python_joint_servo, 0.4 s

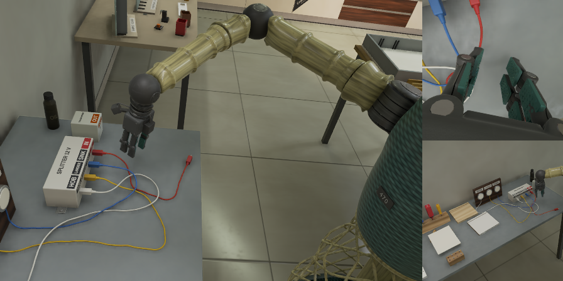R joints 104 57 66 98 85 77 82, 794 -407 86, 13 -13 -98, -66 -75 2, 39. Torso joints 604. Camera 843 492 866, -25 -74 -63, -97 21 13
arm.servo_j([1.822, 0.996, 1.156, 1.707, 1.491, 1.340, 1.430])
arm.gripper.move(0.039)
torso.move(0.604)

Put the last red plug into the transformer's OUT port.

arm.servo_j([1.859, 1.098, 1.116, 2.009, 1.299, 1.402, 2.055])
arm.gripper.move(0.040)
